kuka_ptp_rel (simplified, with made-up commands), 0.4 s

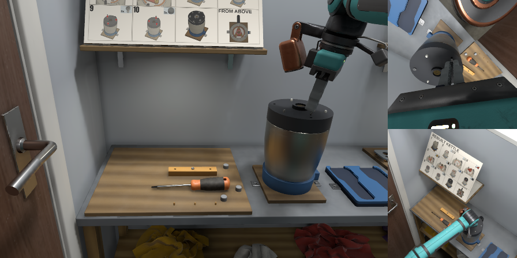R joints -6 -24 113 9 87 -66, 414 70 257, 5 16 -99, -95 31 0, 7. Base. Camera -226 185 451, 89 22 -41, 25 -97 3

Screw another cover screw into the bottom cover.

PTP_REL {A1 0.16, A2 -0.05, A3 0.95, A4 0.02, A5 -0.86, A6 -0.30}
GRIP(0.5)
